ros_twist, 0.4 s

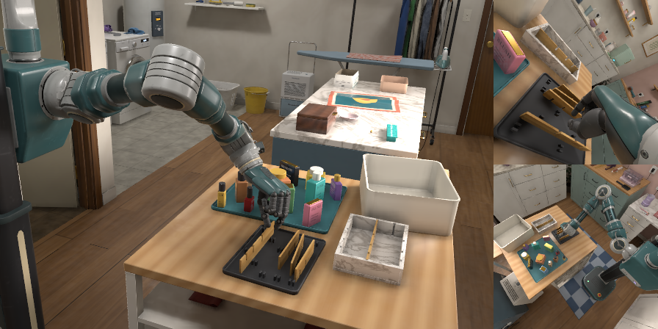R 147 -607 80, -24 -8 -97, -10 -99 11, 0, tips 15 35 124, 16 58 125, 6 43 73, -10 40 65, -21 39 59. Base. Camera -799 -883 618, 87 32 -37, 36 -93 4

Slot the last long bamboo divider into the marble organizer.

twist: {linear: {x: -0.018, y: 0.049, z: -0.029}, angular: {x: 0.02, y: 0.00, z: 0.00}}
gripper: {position: 0.001}
thumb: {thumb_x: 0.000, thumb_y: 0.000, thumb_z: 0.000}
index: {index_x: 0.000, index_y: 0.000, index_z: 0.000}
middle: {middle_x: 0.000, middle_y: 0.000, middle_z: 0.000}
ring: {ring_x: 0.000, ring_y: 0.000, ring_z: 0.000}
little: {little_x: 0.000, little_y: 0.000, little_z: 0.000}
cmd_vel: {linear: {x: 0.000, y: 0.000}, angular: {z: 0.000}}
